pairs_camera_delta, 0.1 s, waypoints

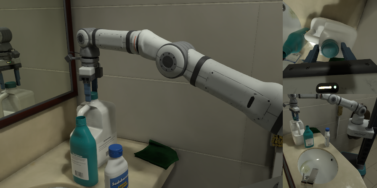R -195 6 1018, -1 95 31, 18 -31 93, 62. Camera 572, -1 -96 -29

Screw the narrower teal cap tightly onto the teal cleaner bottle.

position x=+2 y=-37 z=-14 rotation rx=+0.7 ry=-6.0 rz=-1.0
